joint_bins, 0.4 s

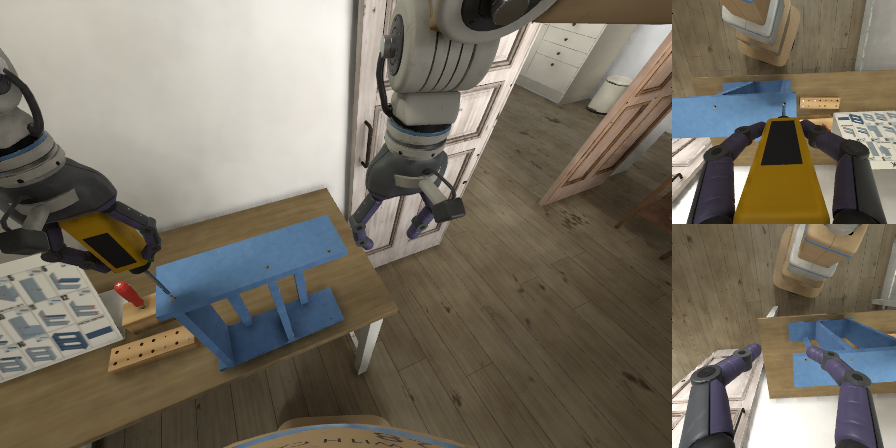R joints 122 8 -95 100 -84 31 79, 335 -89 512, 0 0 -100, -25 97 0, 52, tips 0 -35 146, 0 34 147. L joints 144 39 -125 125 -68 34 101, 313 278 506, -1 -2 -100, -35 94 -1, 34, tips 0 25 145, 0 -26 146. Torso joints 746. Base. Camera 93 -2 813, 66 -2 -75, -4 -100 0

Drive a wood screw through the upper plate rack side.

128 128 128 127 128 128 127 106 128 128 128 128 128 128 125 130 127 130 129 124 128 40 128 128 128 128 128 128 128 128 128 128
